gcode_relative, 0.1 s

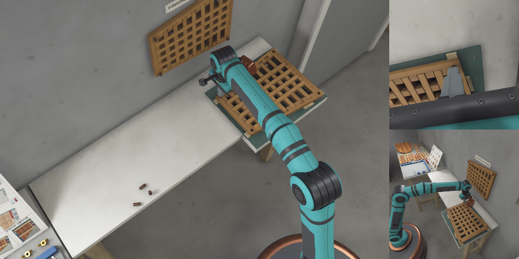R 822 -246 58, 0 0 -100, 99 -12 0, 0. Camera 268 433 1419, 33 -32 -89, -70 -71 -1

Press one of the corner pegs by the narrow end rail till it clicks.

G91 G1 X-0.1 Y0.2 Z-1.6
